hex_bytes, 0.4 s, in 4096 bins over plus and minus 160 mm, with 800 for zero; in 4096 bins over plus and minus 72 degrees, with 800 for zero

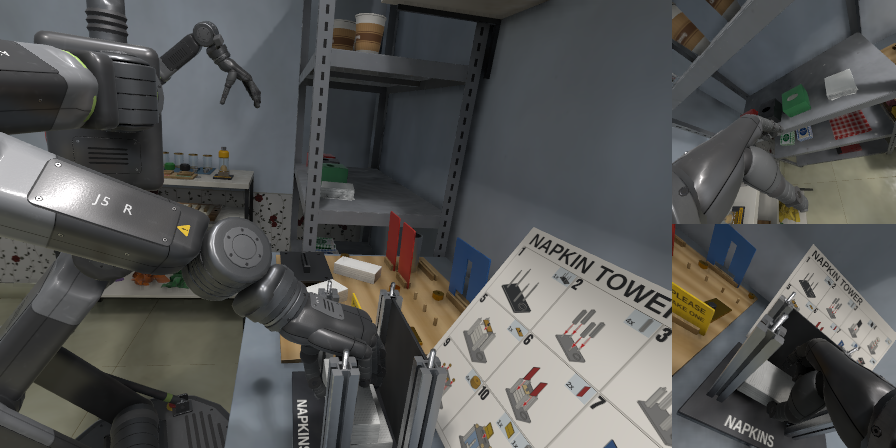R 46 318 367, 22 97 3, 97 -22 12, 37, tips 15 10 125, 15 81 125, 6 44 74, -10 41 65, -21 39 59. L -326 -1 1278, 0 100 0, -89 0 -46, 96, tips 15 12 123, 21 -106 124, 4 -106 125, -13 -107 122, -28 -104 102. Base. Camera 399, 3 30 95, 100 -9 0

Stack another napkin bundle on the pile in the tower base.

80983B801790808801B5580181C7FA8007CE7FA800800800800800800800800800800800800800800800000800800800800800800800800800800800800800800800800800800
